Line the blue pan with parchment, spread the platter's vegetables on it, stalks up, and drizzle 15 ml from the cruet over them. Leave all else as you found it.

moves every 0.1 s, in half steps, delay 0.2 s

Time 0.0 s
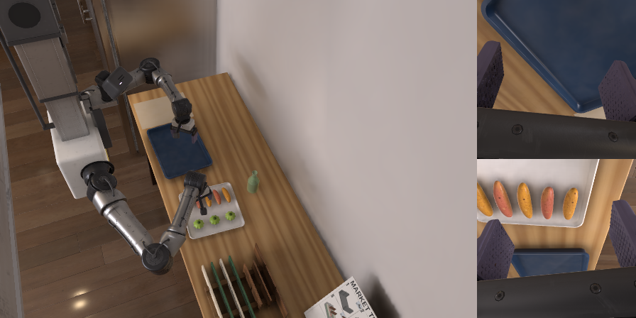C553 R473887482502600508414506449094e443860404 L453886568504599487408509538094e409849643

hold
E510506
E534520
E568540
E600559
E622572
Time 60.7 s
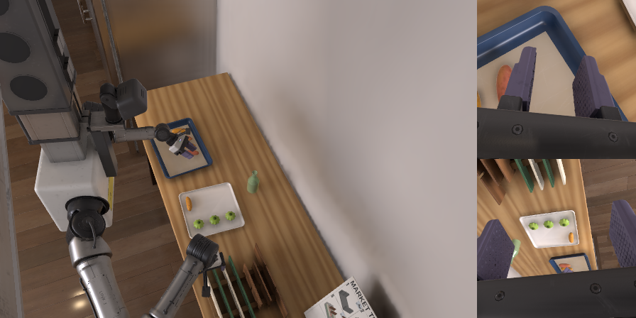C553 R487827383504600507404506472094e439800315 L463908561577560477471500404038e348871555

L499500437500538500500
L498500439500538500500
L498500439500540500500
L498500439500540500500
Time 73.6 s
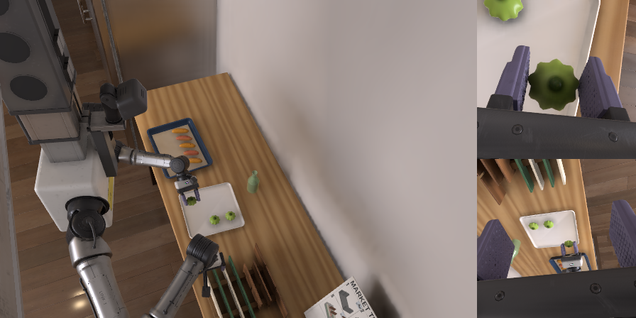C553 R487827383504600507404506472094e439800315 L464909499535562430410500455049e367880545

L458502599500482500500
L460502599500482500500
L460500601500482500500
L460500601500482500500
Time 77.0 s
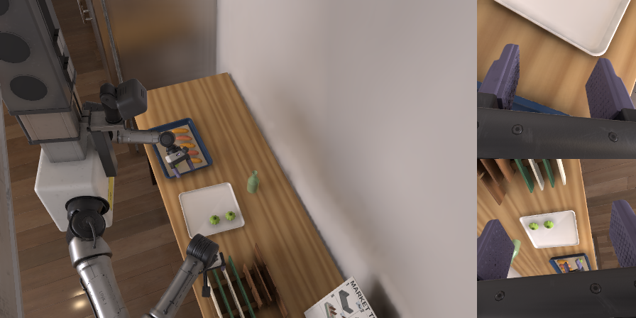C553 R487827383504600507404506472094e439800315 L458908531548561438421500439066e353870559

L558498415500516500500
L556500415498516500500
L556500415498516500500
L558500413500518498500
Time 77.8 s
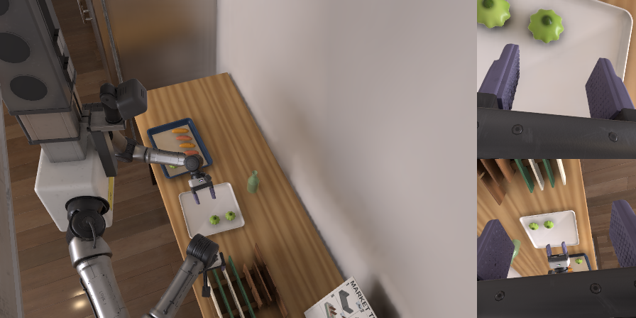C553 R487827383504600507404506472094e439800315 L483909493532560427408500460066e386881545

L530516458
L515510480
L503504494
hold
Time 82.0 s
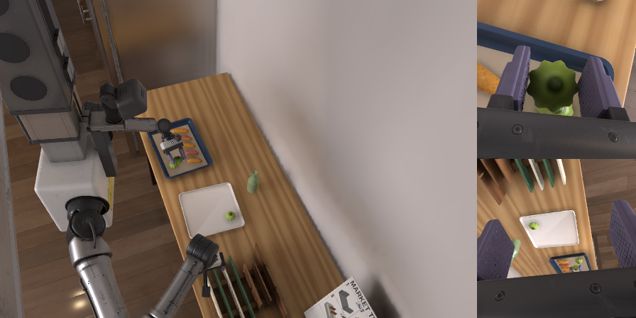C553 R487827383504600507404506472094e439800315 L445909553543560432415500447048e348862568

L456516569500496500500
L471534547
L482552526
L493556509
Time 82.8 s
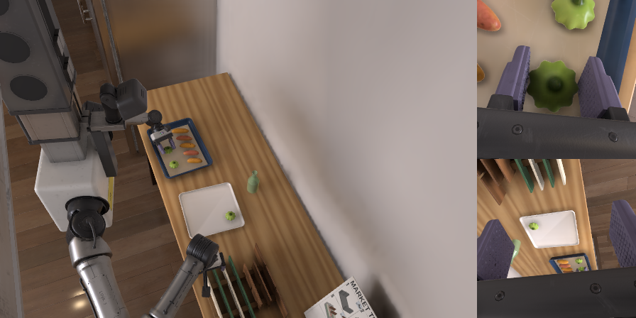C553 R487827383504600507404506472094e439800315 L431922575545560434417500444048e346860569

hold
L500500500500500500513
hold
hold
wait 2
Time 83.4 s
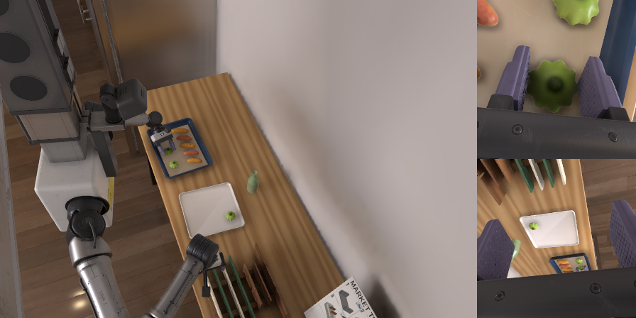C553 R487827383504600507404506472094e439800315 L431923575545560434417500444048e346861569

hold
L500484500
L500458500
L509438491
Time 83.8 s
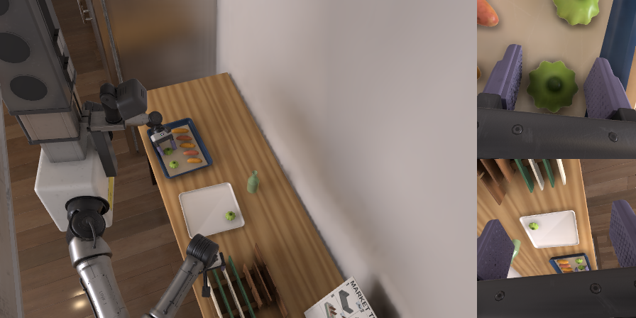C553 R487827383504600507404506472094e439800315 L431923575545560434417500444061e346861569

L526430471502502500500
L548444448502506500503
L562474430502510500500e532516500
L571494421500510500500
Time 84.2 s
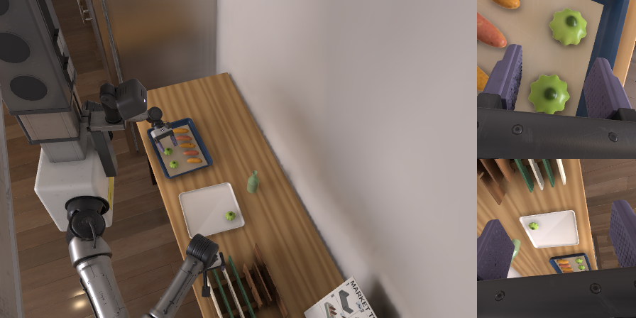C553 R487827383504600507404506472094e439800315 L434912572545561434417500444061e343857571

L572500417500510502500
L572500419502510502500
L571500421502510500500
L571500421502508500500
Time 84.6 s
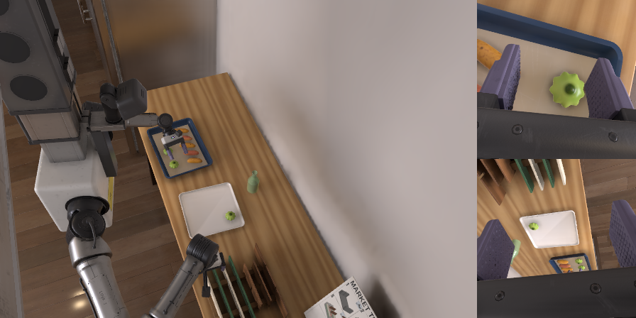C553 R487827382504600507404506472094e439800315 L448908555539561431413500450064e352862571

L572500419502508500500
L572500419502510500500
L571500421502510500500
L571500421502510500500
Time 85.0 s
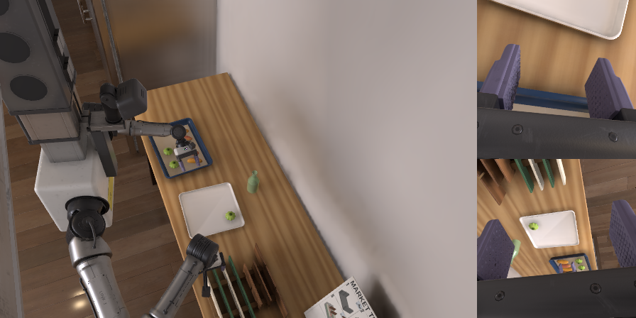C553 R487827383504600507404506472094e439800315 L464908538534563430410500456064e367868568

L571502421502510500500
L572500419502510500500
L572500419504508501500
L572500419504510501500
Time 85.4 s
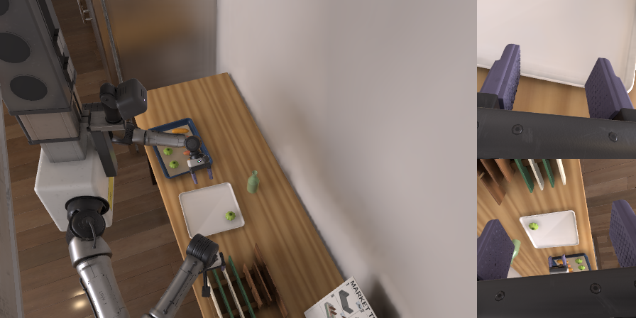C553 R487827383504600507404506472094e439800315 L480909521528564428407500464064e385874560

L569500421502510502500
L569506423502508500500
L569514425502506500500
L560518433
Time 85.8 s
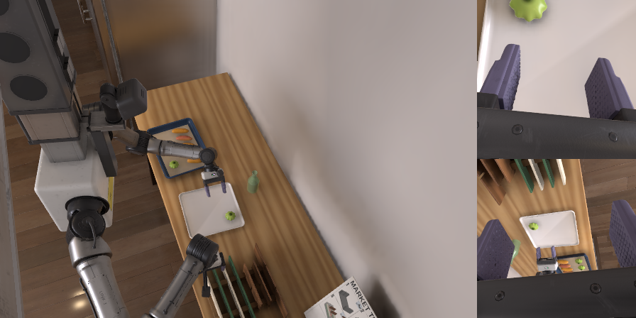C553 R487827383504600507404506472094e439800315 L495909503522566428404500471064e404875550

L547518450
L528516470
hold
L500502498
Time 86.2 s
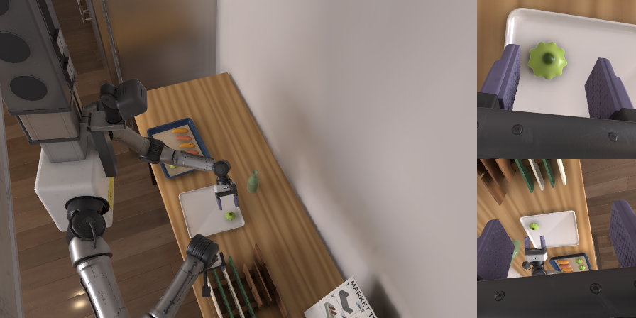C553 R487827382504600507404506472094e439800315 L508912489520566428404500474064e419874538

hold
hold
L503522492
L504542482500500500486
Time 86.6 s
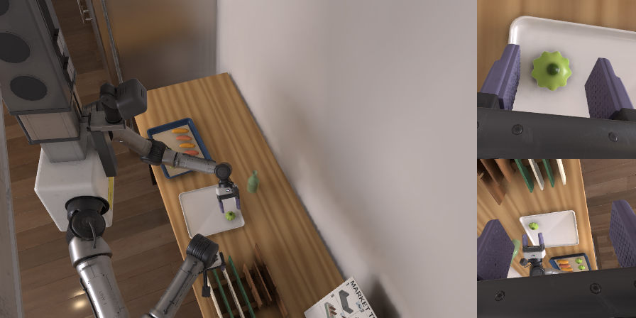C553 R487827383504600507404506472094e439800315 L510913487520566428404500473064e421874536

L505548478
L505540480
L503522490
hold
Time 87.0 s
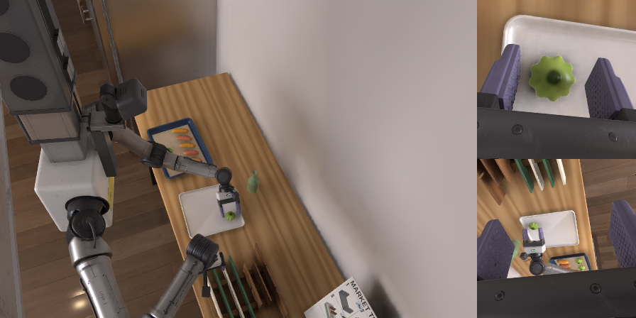C553 R487827382504600507404506472094e439800315 L511922484520566428404500474064e423874531

hold
L500500502500500500460
L500502500500500500460
L500502500500500500490
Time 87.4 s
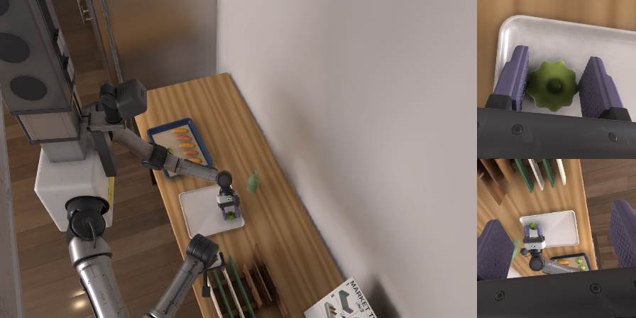C553 R487827383504600507404506472094e439800315 L511923483520566428404500473050e423874530

L500502500500500500490
L500502500500500500490
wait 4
L500474502
L497446506
L485436522500496500500
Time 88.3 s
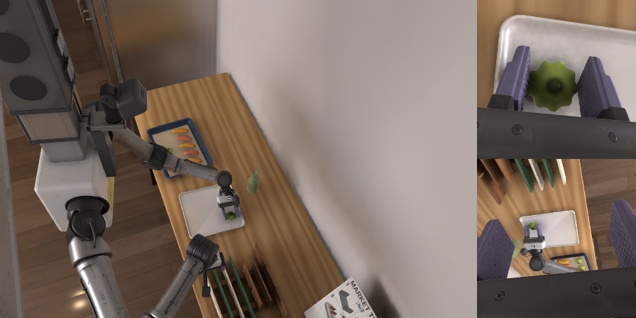C553 R487827383504600507404506472094e439800315 L511923483520566428404500473048e423874530

L468442542498492500500
L449466564498486500500
L439488578500482500500
L434500582500482500500
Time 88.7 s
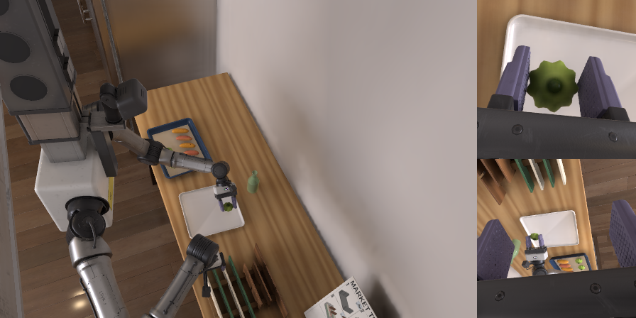C553 R487827382504600507404506472094e439800315 L506910489523566429405500469048e417875537

L436502584498482500500
L436502584498482500500
L436500584500482500500
L436500584500482500500
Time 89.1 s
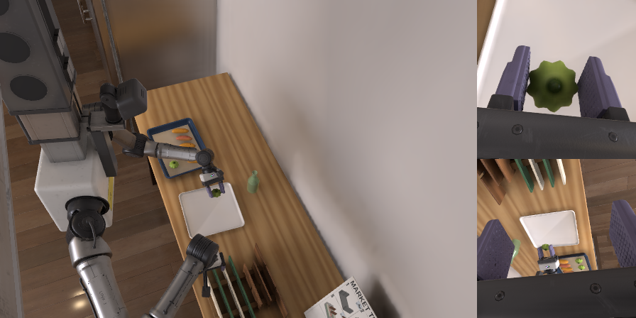C553 R487827383504600507404506472094e439800315 L492910507533566432410500456048e398877549

L436500584500480500500
L436502584500480502500
L436502584500482500500
L436500584500482500500
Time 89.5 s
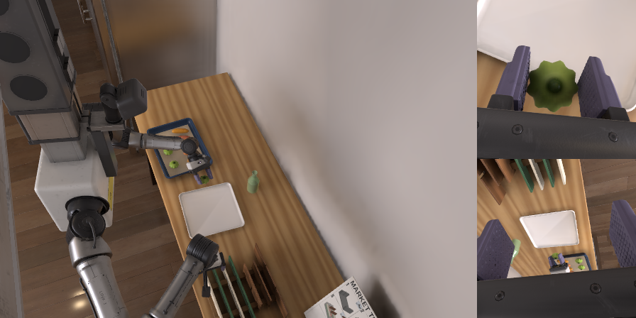C553 R487827383504600507404506472094e439800315 L478909525543566438418500443048e379875558

L436500584500482500500
L436500584500482500500
L436502584500482500500
L436500584500482500500
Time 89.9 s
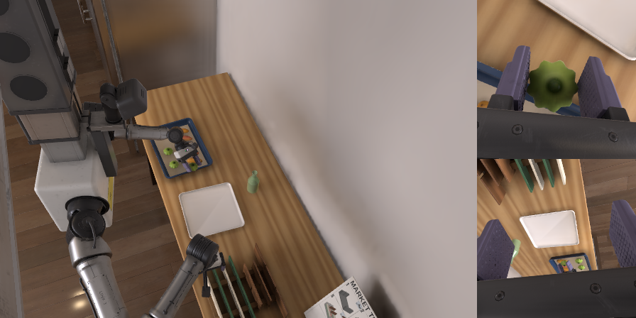C553 R487827383504600507404506472094e439800315 L464910544551566444426500433048e362870564

L436500584500480500500
L438500584500480500500
L436502584500482500500
L436502586500482500500
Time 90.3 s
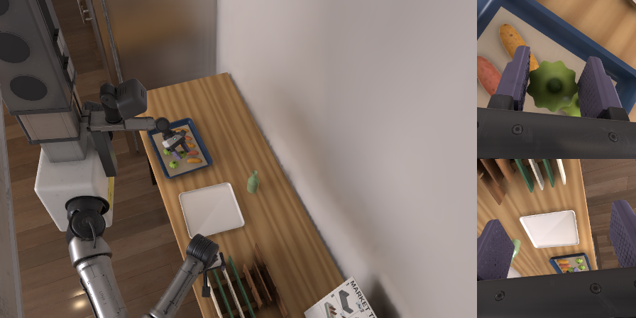C553 R487827383504600507404506472094e439800315 L450909562558566452436500423048e347863567

L436502584500482500500
L436502584500480500500
L436502582500480500500
L446508571500484500500
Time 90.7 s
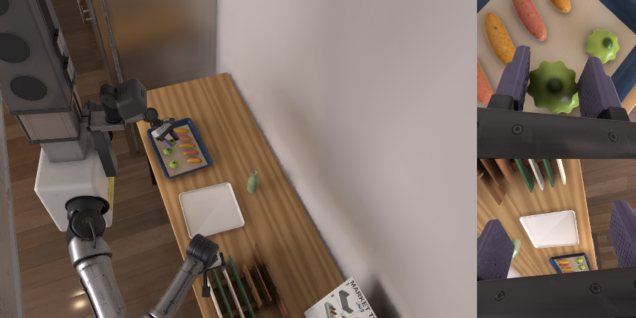C553 R487827383504600507404506472094e439800315 L436910581564565460447500415048e336857566

L458518555500486500500
L475536537
L485552520502496502500
L493554509
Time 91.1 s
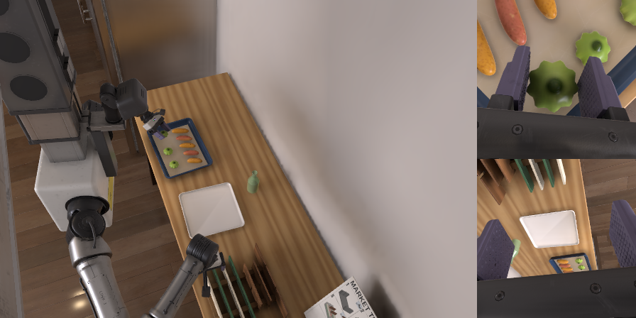C553 R487827383504600507404506472094e439800315 L425912595569565468458500409048e331855564

L498548502
L500528500500500500500
hold
hold
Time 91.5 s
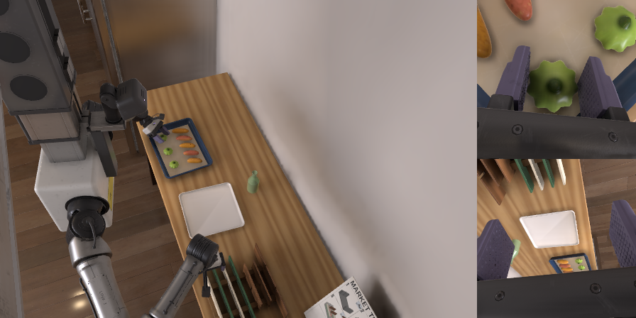C553 R487827383504600507404506472094e439800315 L424923597569566469459500409048e335859562

hold
L500500500500500500513
hold
hold
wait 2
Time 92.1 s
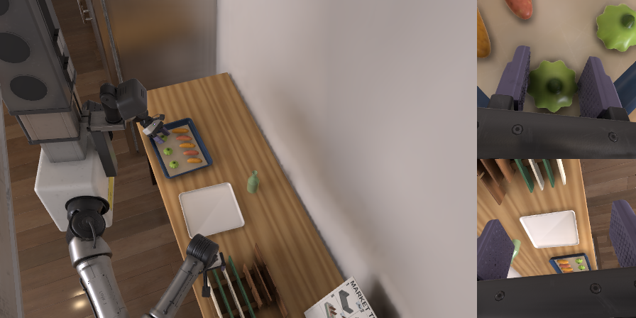C553 R487827383504600507404506472094e439800315 L424923597569566469459500409048e336860562

hold
L500496500
L500474500
L507450495
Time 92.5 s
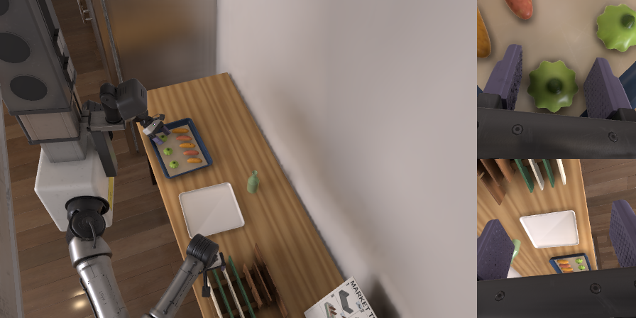C553 R487827383504600507404506472094e439800315 L424923597569566469459500409061e336860562

L529442480500498498500
L556448461499496496524
L576470446497496495500
L585488441499494496500
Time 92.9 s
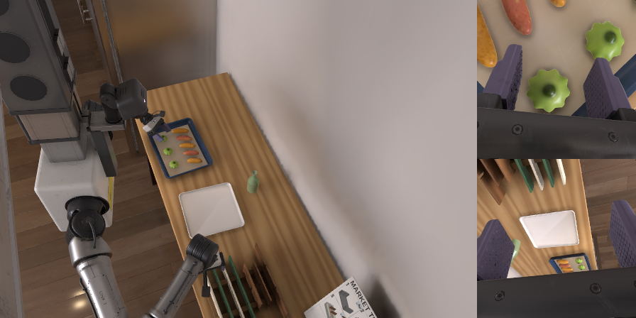C553 R487827383504600507404506472094e439800315 L428913594569565470460501408061e333857563

L587498439499494494500
L585500437497494494500
L587498437497494495500
L587498439499494496500
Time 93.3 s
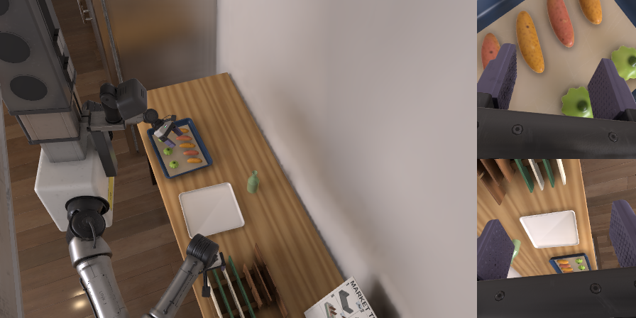C553 R487827383504600507404506472094e439800315 L444911583572563472463501407075e339861563

L587498439499494494500
L585498439499494494500
L585498439499494496500
L585500439499494496500
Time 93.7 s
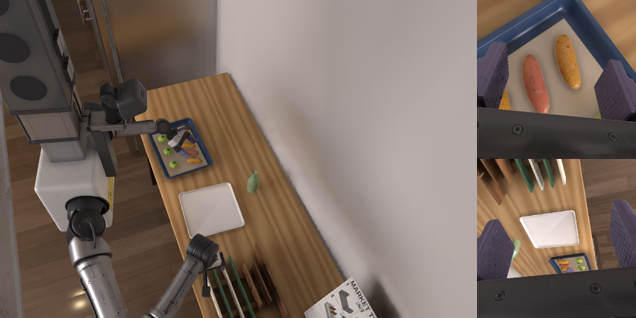C553 R487827383504600507404506472094e439800315 L463911570576560474467500405085e350869559

L585500439499494494500
L585498439499494494500
L585498439499494496500
L587498439499494496500
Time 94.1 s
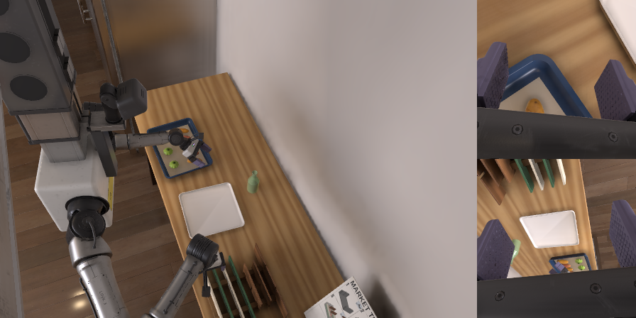C553 R487827383504600507404506472094e439800315 L482910556579556477472501404085e365878549

L585500439499494496500
L585500439499494496500
L585500441497494494500e576506448
L582500445497494494500e573500453
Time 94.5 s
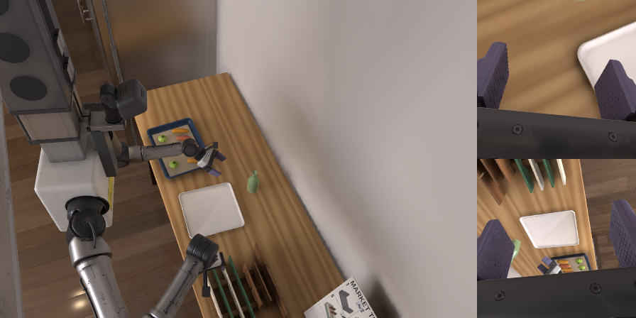C553 R487827383504600507404506472094e439800315 L500910543582553480476500403085e382883537

L568504459e564496462
L552506473500498500500e552494477
L528504488
hold
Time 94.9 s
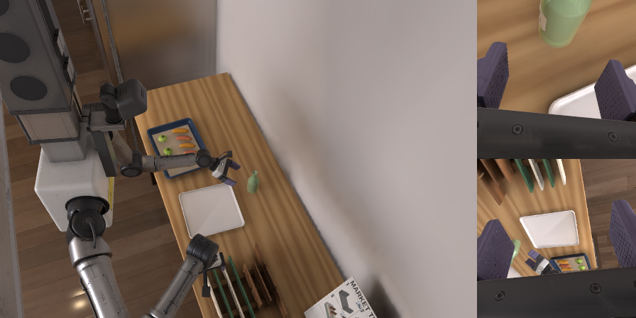C553 R487827382504600507404506472094e439800315 L518911532585550482479500402085e398883527

L498502500
hold
L504502499
L523508495
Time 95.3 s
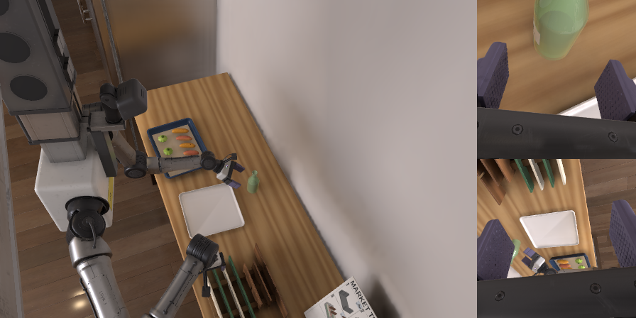C553 R487827383504600507404506472094e439800315 L521911530585550482480500402085e402883526

L545512492
L562514490
L564516489502500500475
L556516490
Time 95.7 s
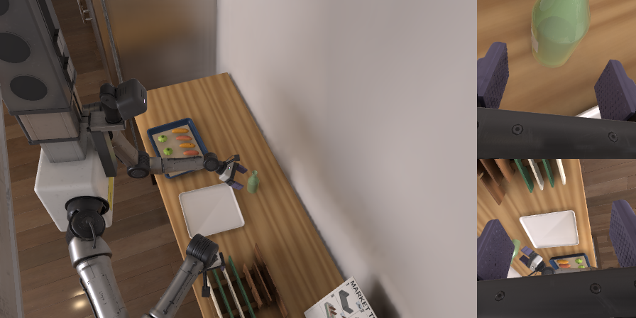C553 R487827383504600507404506472094e439800315 L526913529585550482480499402085e407882525

L546514490
L527508496
hold
hold
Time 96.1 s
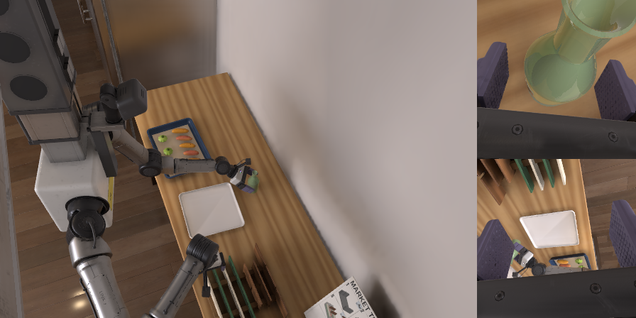C553 R487827383504600507404506472094e439800315 L539916527585550483480500402082e420876524

L498500500500500500460
L500500500500500500460
L500500500500500500490
L500500500500498500490
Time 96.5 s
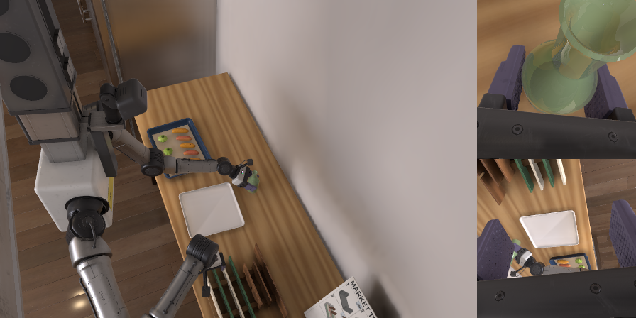C553 R487827383504600507404506472094e439800315 L540916526585550483480500402055e421876524

L500500500500500500490
hold
L500500500500500500500
hold
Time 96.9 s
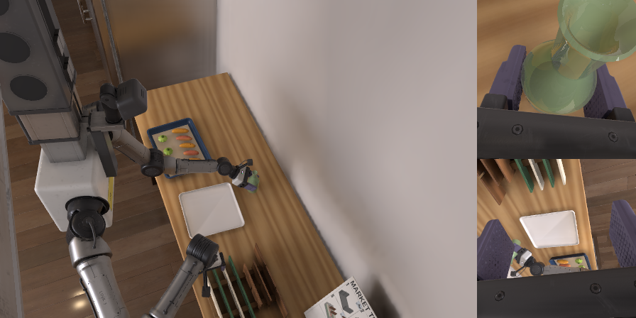C553 R487827383504600507404506472094e439800315 L540916526585550483480500402055e421876524

hold
hold
hold
L502472500e495502503
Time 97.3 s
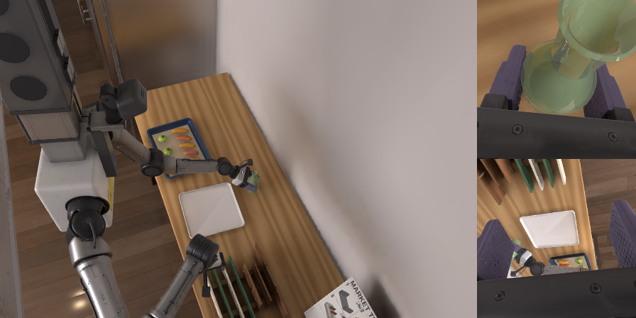C553 R487827383504600507404506472094e439800315 L540916526585550483480500402055e421876524

L498444502
L487426508502500500500
L470428514504502503500
L446452523513506510500
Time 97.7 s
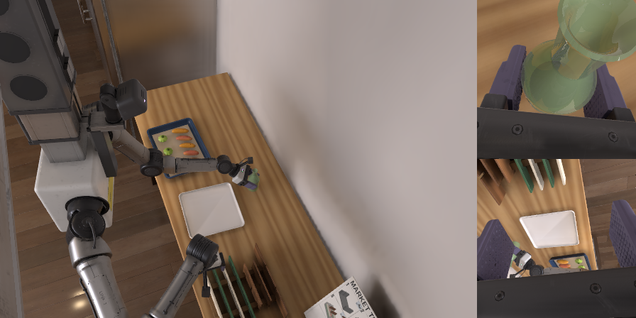C553 R487827383504600507404506472094e439800315 L540911527585550483480500402055e420876524

L429482533522512515500
L414500539526514520500e437514548
L403504543528514520500e428512555
L399504545526514520500e426508554
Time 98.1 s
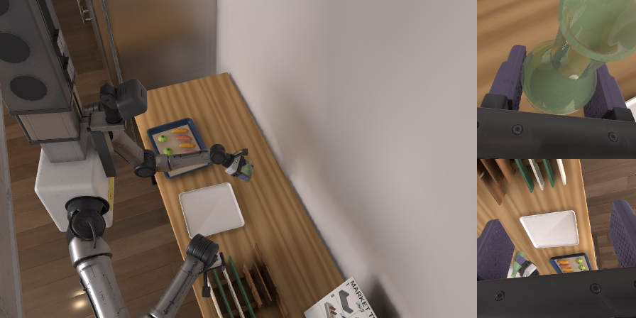C553 R487827383504600507404506472094e439800315 L529900531580557484476508403055e411880526

L399504545525514522500e426502554
L399504547527514522500e428496557
L401504547528514520500e426492556
L399504547526514520500e426488554
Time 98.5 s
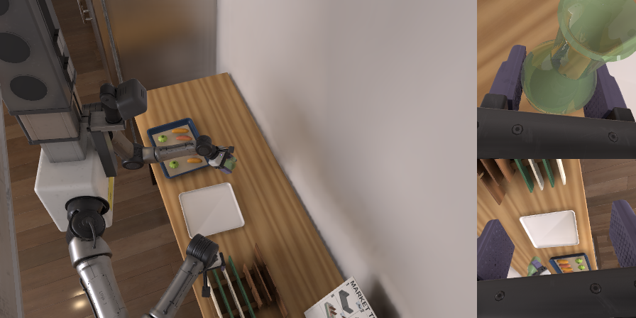C553 R487827383504600507404506472094e439800315 L507901541569571490464522409055e395882538

L399504547525512522500e426482554
L399504547527512522500e426476554
L399504547527514522500e426472552
L403504545527514522500e430468551
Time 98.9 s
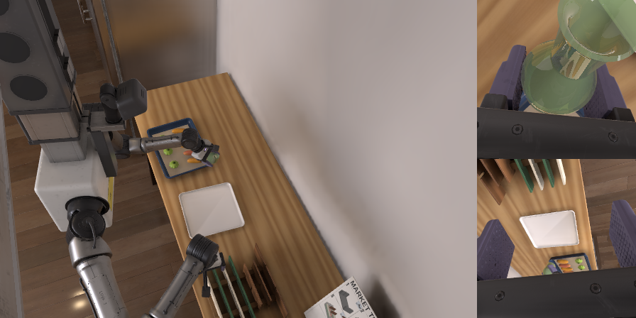C553 R487827383504600507404506472094e439800315 L486902550557582499452532418055e379879549

L409504544527514522500e435466546
L411508544528510520500e434464537
L411514546530506518500e433464529
L413518547532502518500e436466522
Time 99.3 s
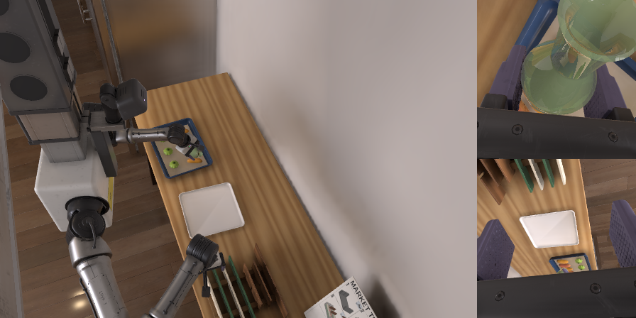C553 R487827383504600507404506472094e439800315 L465903560544589511439539431055e364873560

L417520545532500517500e442470514
L421522544534500517500e444472509
L424522540534500517500e451474505
L433518535528500514500e459476502
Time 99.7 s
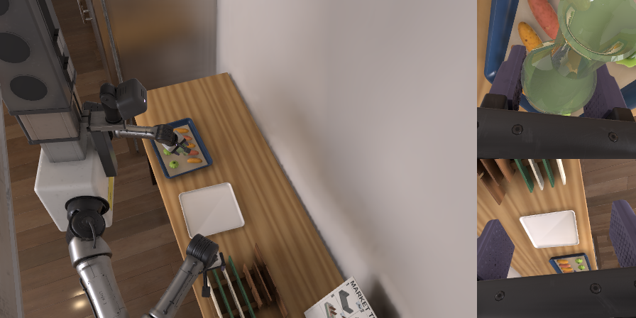C553 R487827383504600507404506472094e439800315 L444907571532589534431546444055e347864565

L445514531523500511500e467482502
L467508520515500508500e482490502
hold
hold
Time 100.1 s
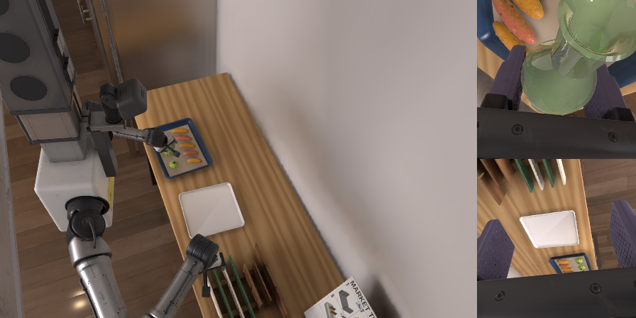C553 R487827383504600507404506472094e439800315 L432910578524583550427549453055e340860565

hold
hold
hold
hold
